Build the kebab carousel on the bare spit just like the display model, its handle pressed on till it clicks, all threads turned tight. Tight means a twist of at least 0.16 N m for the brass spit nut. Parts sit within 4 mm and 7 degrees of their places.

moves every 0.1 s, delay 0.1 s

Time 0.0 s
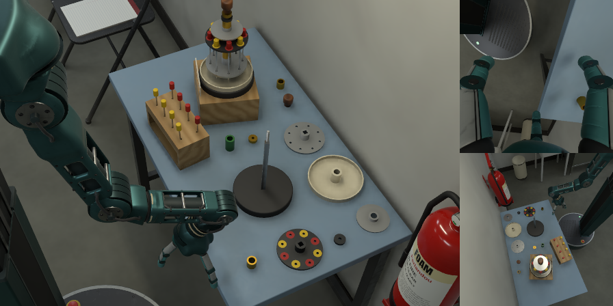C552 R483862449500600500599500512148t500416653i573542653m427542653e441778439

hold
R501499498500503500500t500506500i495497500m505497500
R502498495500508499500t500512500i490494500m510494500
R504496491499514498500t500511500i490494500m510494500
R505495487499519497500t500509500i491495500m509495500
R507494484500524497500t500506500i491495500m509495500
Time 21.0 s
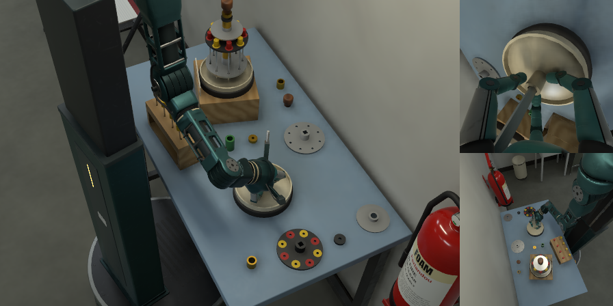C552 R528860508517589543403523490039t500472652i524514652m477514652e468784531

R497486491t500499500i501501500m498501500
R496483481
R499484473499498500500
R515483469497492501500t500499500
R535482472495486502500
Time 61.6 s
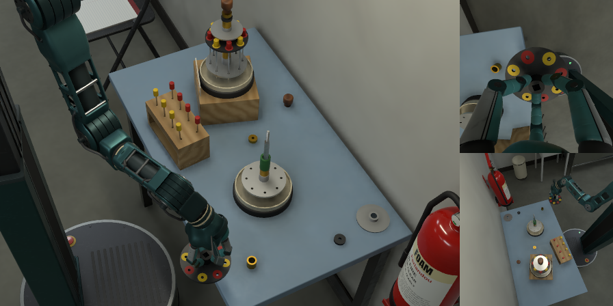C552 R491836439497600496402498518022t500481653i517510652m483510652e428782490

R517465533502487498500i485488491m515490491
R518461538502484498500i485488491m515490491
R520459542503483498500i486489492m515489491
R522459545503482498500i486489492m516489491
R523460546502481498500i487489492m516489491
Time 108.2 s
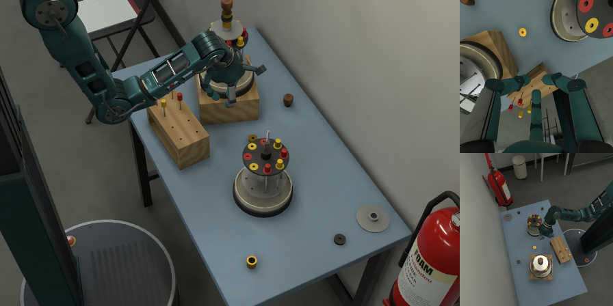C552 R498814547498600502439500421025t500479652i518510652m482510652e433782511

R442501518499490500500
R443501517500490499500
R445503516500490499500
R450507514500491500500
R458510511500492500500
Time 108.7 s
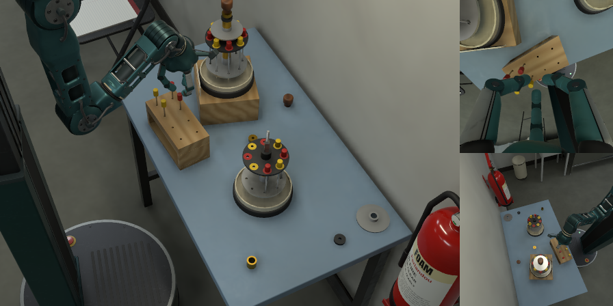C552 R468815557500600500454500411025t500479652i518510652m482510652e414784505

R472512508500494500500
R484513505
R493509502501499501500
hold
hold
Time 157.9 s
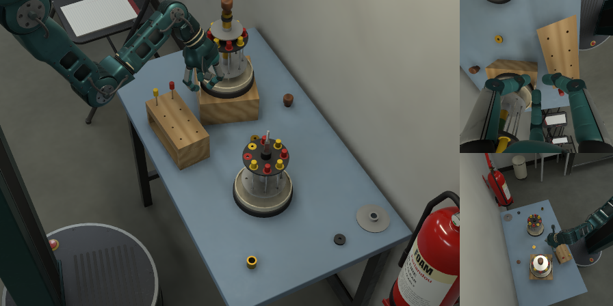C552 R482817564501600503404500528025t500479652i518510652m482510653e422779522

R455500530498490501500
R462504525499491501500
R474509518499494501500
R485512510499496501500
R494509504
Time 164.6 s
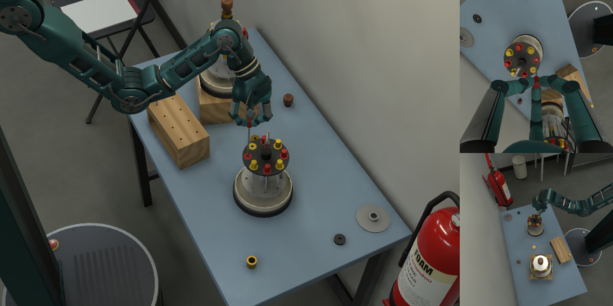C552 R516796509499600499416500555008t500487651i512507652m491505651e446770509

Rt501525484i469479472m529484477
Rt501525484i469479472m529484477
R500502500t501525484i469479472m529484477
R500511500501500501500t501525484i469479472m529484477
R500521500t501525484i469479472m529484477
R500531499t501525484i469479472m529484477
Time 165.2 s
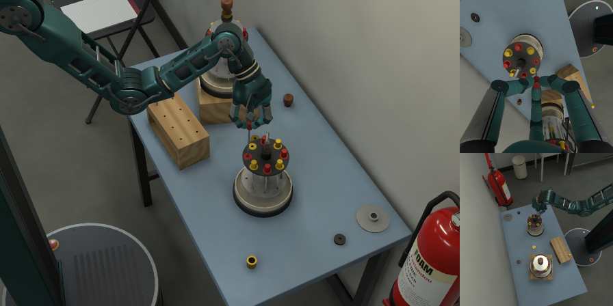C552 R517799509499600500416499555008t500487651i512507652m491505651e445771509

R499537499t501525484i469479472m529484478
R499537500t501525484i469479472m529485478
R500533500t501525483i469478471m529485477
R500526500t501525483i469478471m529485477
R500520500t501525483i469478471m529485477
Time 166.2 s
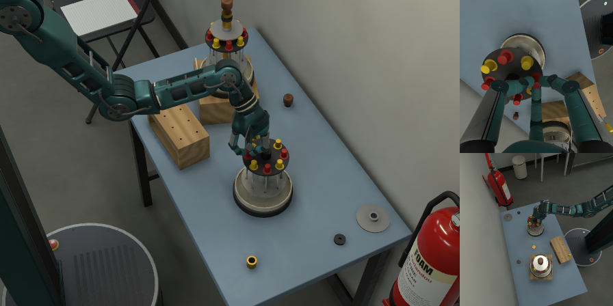C552 R517825509498600500416499555008t500487651i512507652m491505651e438775507

Rt500499500i501500500m499500500
Rt500499500
Rt500499500i501501500m499501500
R500501500t500499499i501501499m499501499
Rt500499499
Rt500499499
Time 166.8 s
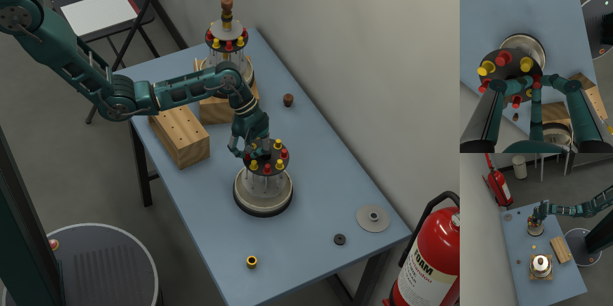C552 R516827509499600500416499555014t500484651i514508652m489507651e438775507

hold
hold
R498490501t500497501i503502501m495503501
R494481502500499499500m494503501
R479481508501497498500
R462488516502496497500t500498501
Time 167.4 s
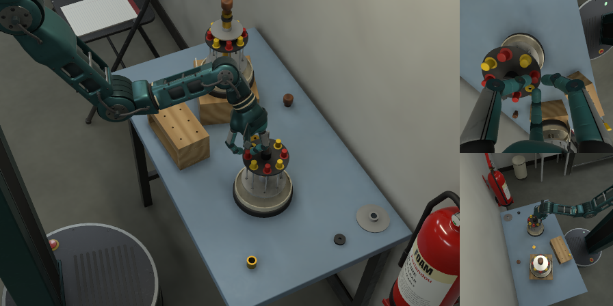C552 R515822510500600500416500554021t500481651i517510652m484509652e437775507

R450496524503494496500
R446499530503492496500
R447500537502490498500
R451499541502490500500
R455499545502490501500
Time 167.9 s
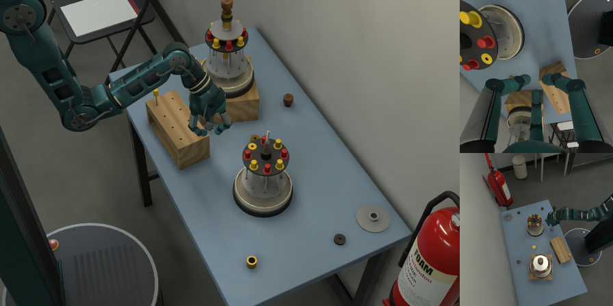C552 R489819525506600505409503542024t500480652i517510652m483510652e414783506

R457499547501490501500
R458498549500490502500
R458497549499490503500
R459496550498490503500
R460496550498490502500
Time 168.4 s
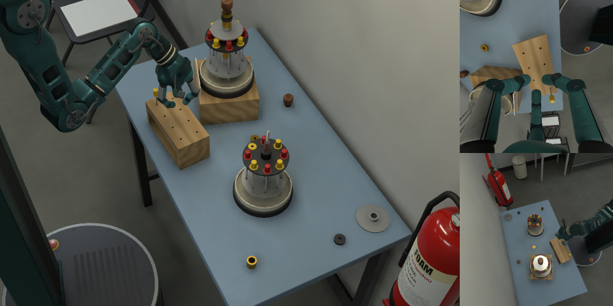C552 R467818550503600505403502525024t500480652i517510652m483510652e405784506

R464498546498491502500
R470501539497492502500
R479507527498495502500
R487511516499497502500
R494509507
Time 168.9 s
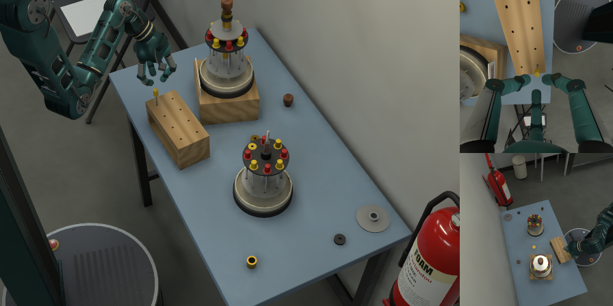C552 R452819569500600500401500512024t500480652i517510652m483510652e406783515

hold
hold
hold
R500510500
R500520500
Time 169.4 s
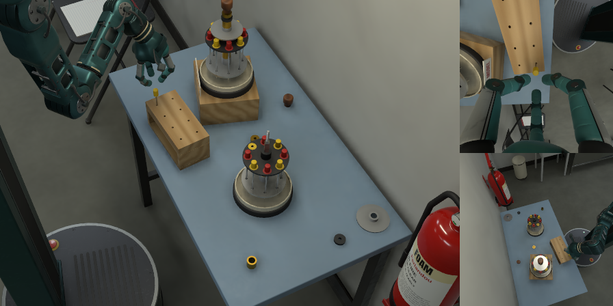C552 R451821570500600500401500511024t500480652i517510652m483510652e406783515

R500524500
R501521500t500502500i498499500m502499500
R501518500500500499500t500504500i496498500m503498500
R500514500t500504500
R499507500t500504500i496498500m504498500
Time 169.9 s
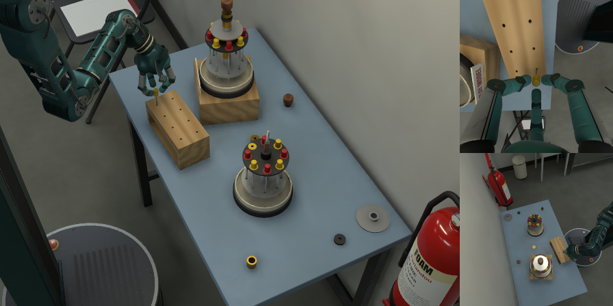C552 R451832570500600500401500511019t500482652i515509652m484509652e405783513

Rt500504500i496498500m504498500
R500500500t500504500i496498500m504498500
Rt500502500i498499500m504498500
Rt500505498i493496496m507496497
Rt500515491i480488486m519489487
Rt500524485i470483476m528484477
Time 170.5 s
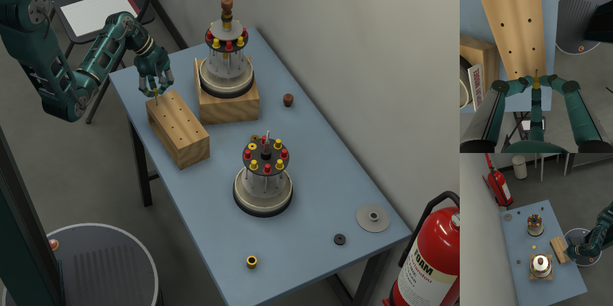C552 R451833570500600500401500511012t500486653i512507653m488507653e405783513

Rt500519489i476486483m523487483
R500498500
R500489500
R500479500
R500468499
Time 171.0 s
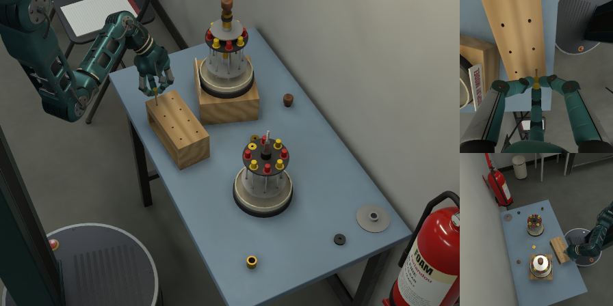C552 R451831570500600500401500511009t500487652i511506652m489506652e405783513

R500460499
R501456499t500519489i475485482m524486483
R503456497t500522487i472484478m527485479
R515460489500501500500t500524485i469482475m529483476
R529467479500502500500t500525483i468481473m531482474
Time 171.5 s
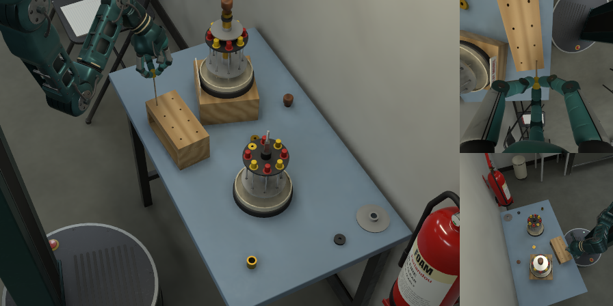C552 R451811569500600500401500511009t500488651i511506652m489506651e408782518

R541476470t500523485i471483476m528484477
R547484465500502500500t500524485i470482475m529483476
R550488463t500523486i471483477m528484477
R549488463500502500500t500520488i473484480m526485480
R548488463t500521487i472484479m527485479
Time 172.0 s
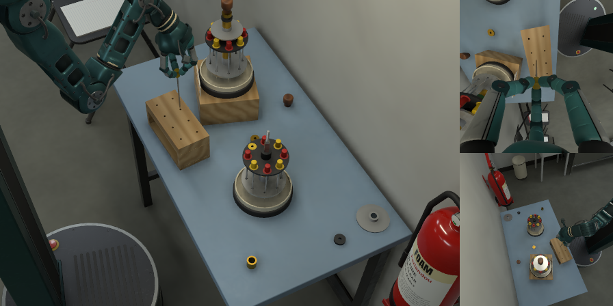C552 R472799554500600501401500514008t500488651i511506652m489506651e417781518

R549488464t500524485i470482475m530483475
R549488464499502499500t500525484i468481473m531482474
R549487464500503499500
R548486464
R547486465500502500500
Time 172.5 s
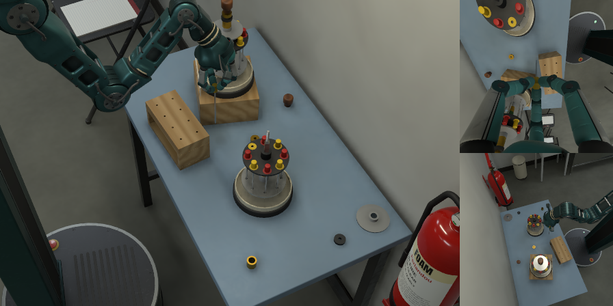C552 R497793535499600501402499517008t500488651i511506652m489506651e433776516

R542488469
R536491473500502500500
R526497481
R517502488500501499500
R508503494
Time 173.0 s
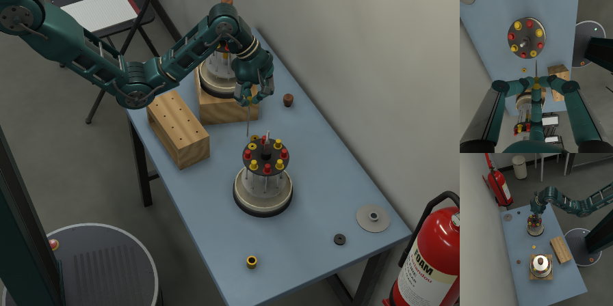C552 R518788519498600501402498520008t500488651i511506652m490506651e449768511

Rt500520488i474485480m526486480
Rt500517491i477486484m523488484
Rt500517490
R500501501
R501505500499500500500
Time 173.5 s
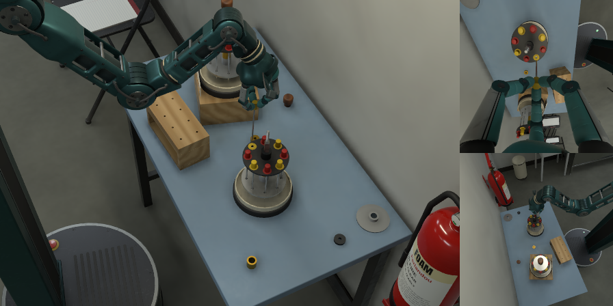C552 R520788518499600501402499521009t500487651i511506652m489506651e449768510

R501510500499500501500
R501512500
R500512500
R500512500
R500513500
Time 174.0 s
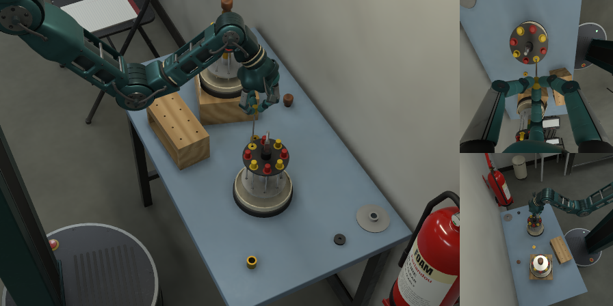C552 R520793518498600501402498521009t500487651i511506652m489506651e448769510

R500518500
R500524500
R500532500
R499536500
R499536499
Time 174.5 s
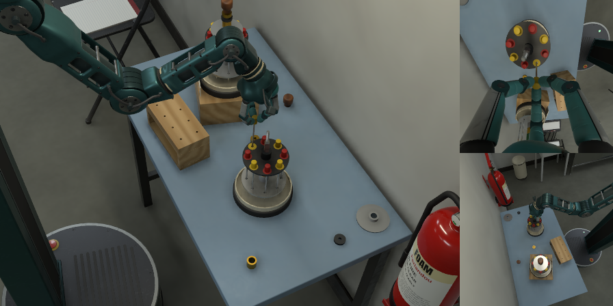C552 R520804518498600501402498521009t500487651i511506652m489506651e444771509

R500531499t500520488i474484480m526486480
R500525499t500523486i471483477m529484477
R500519500t500525483i468481473m531483473
R500516500t500520488i474484480m526486480
R499515500t500517490i477486483m523488483
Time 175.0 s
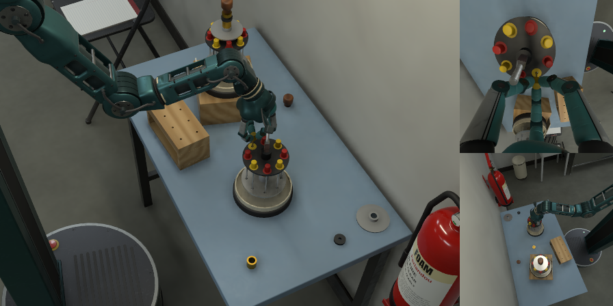C552 R520820517498600501402498521008t500488651i511506652m490506651e440774508

R499515500m523488484
R500514500t500513493i482489488m518490488
R500508500t500505498i493496497m506497497
R500502500t500499500i501500500m499500500
hold
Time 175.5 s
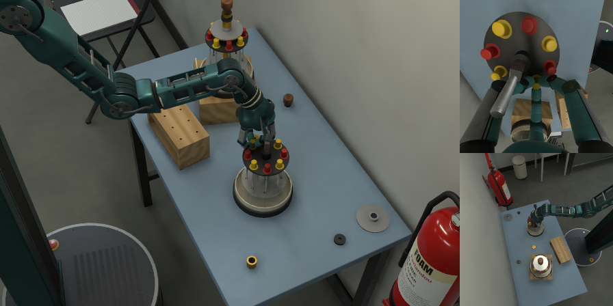C552 R520826518498600501402498521010t500487652i512507652m489507652e439774508

Rt500498500i501501500m499501500
Ri502501499m499501499
Rt500498499
hold
Rt500500499m499501500
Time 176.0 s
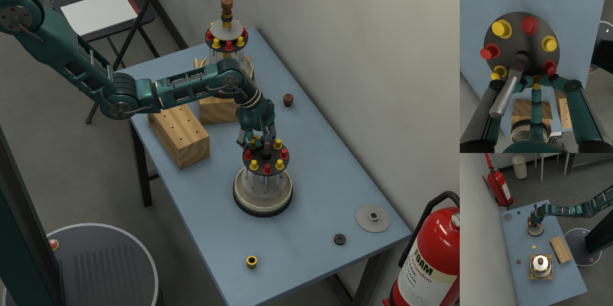C552 R520827518498600501402498521015t500484651i514508651m487508651e439774508

Rt500499501i501501501m498501501
hold
Rt500498501i501501501m498501501
hold
R500498500t500496500i503502500m497502500
R500491500t500491500i508504500m492504500
R499484503t500490500i509505500m491505500
R497482514
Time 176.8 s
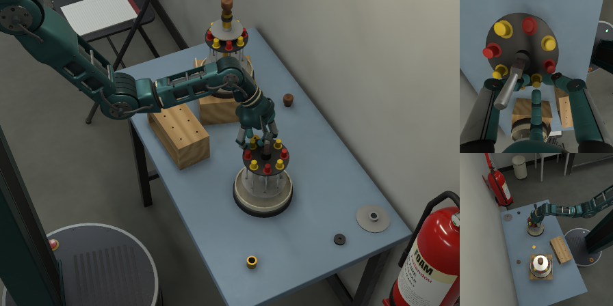C552 R520824518498600501402498521029t500476652i520511652m481511652e439774508

R495485528
R492493542499500500500
R490499551
R488502554499499500500
R489502553499499500500
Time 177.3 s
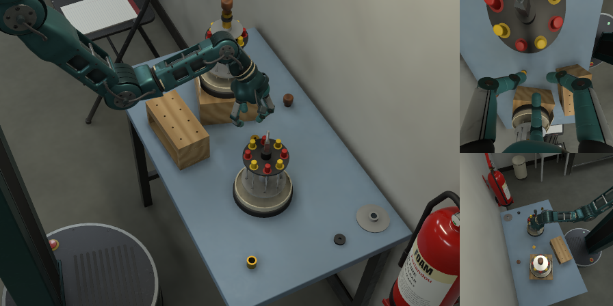C552 R516820536499600500402499521041t500471652i525514652m475514652e439773515

R490502546
R491501539
R493500529500499500500
R495500520
R498500510
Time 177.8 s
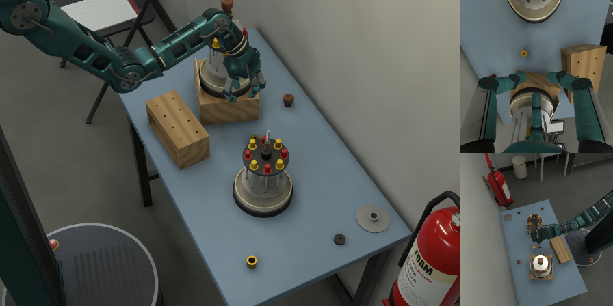C552 R511820557499600498402499519041t500471652i525514652m475514652e440770526

R500500503
hold
hold
hold
B504500494
B511500482
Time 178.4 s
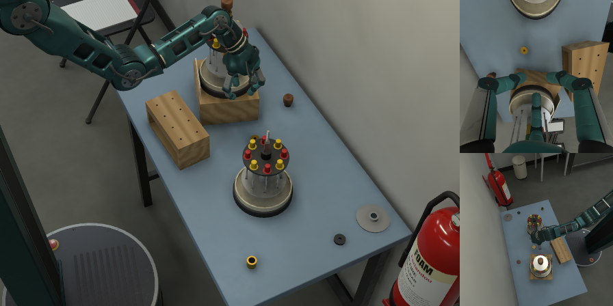C552 R511820559499600498402499519041t500471652i525514652m475514652e440769527

B520499468
R503502499 B528499456
B535498447
B541498438
B545497430
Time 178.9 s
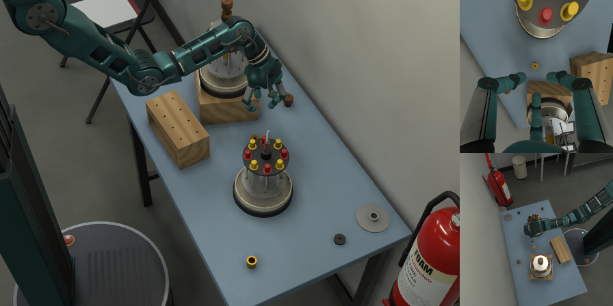C552 R529820544499600498405499531041t500471652i525514652m475514652e454769521

R500500499500501500500 B548497425
R500500498 B550496422
B551496422
B550496423
B547497428
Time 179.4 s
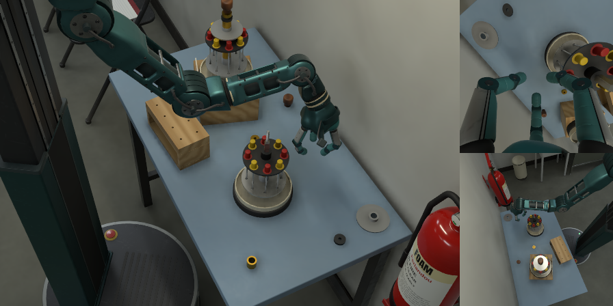C552 R562820504498600499417499556041t500471652i525514652m475514652e484769503

B543497434
B539498441
B532498450
R499499501 B525499461
B517499473
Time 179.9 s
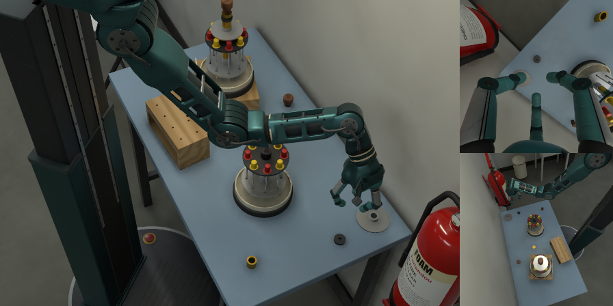C552 R581821465498600499433499574041t500471652i525514652m475514652e504769482

R499498502 B509499487
R498498503500499500500
hold
hold
hold
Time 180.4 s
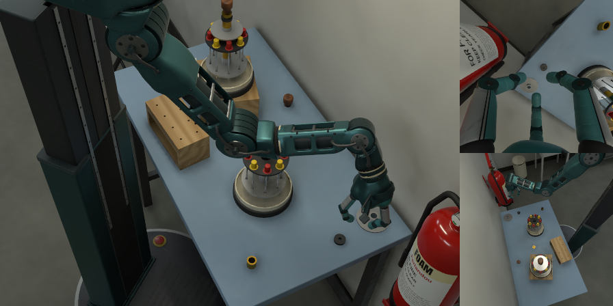C552 R584820456498600500436499577041t500471652i525514652m475514652e508769477

hold
hold
hold
hold
hold
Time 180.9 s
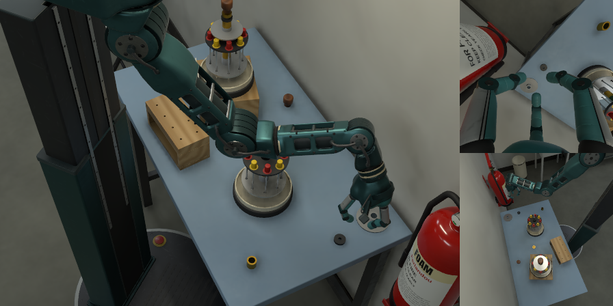C552 R584821456498600500436499577041t500471652i525514652m475514652e508769477

R500502500
R500507500e500507500
R500513500e500514500
R500519500e500520500
R500523500e500521500
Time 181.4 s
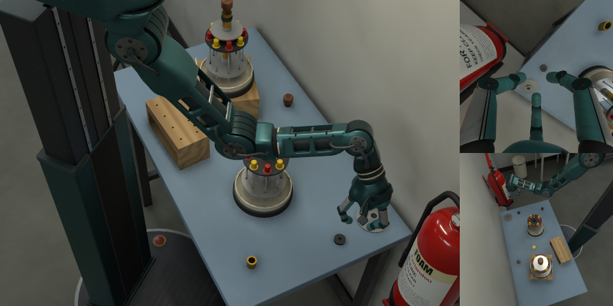C552 R583823456498600500436499577041t500471652i525514652m475514652e508772477

R500527500e500522500
R500525500e500522500
R500522500e500522500
R500520500e500522500
R500522500e500522500
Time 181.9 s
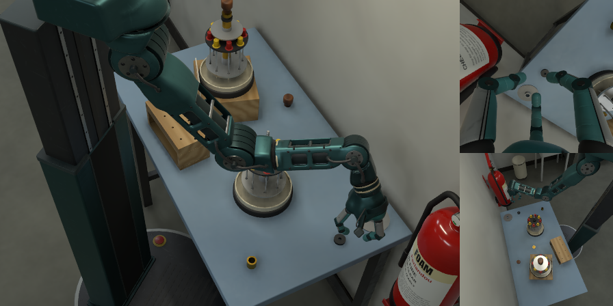C552 R583836456498600500436499577041t500471652i525514652m475514652e508784477

R500523500e500522500
R500522500e500522500
R500520500e500522500
R500520500e500522500
R500522500e500522500
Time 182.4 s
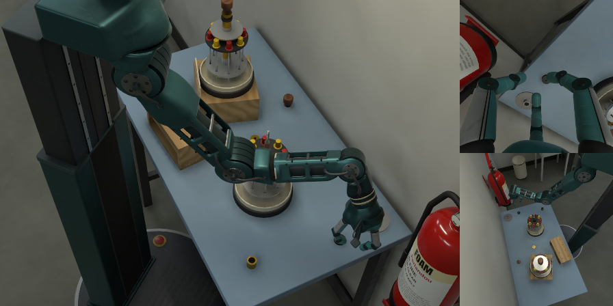C552 R583848456498600500436499577041t500471652i525514652m475514652e508795477

R500522500e500522500
R500521500e500522500
R500517500e500522500
R500511500e501516500
hold
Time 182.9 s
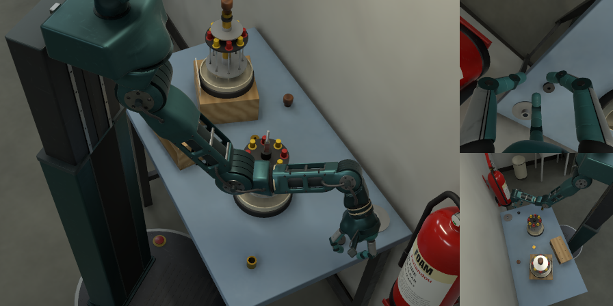C552 R583859456498600500436499577041t500471652i525514652m475514652e508807477

hold
hold
hold
R501501501500499500500
R506499508500496500500
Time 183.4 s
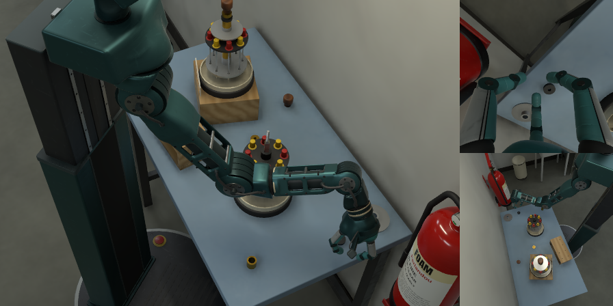C552 R583859456498600500436499577041t500471652i525514652m475514652e508808477

R512497517501492500500
R518495527501487499500
R524494535501483499500
R528492543500479499500
R530490547500478499500
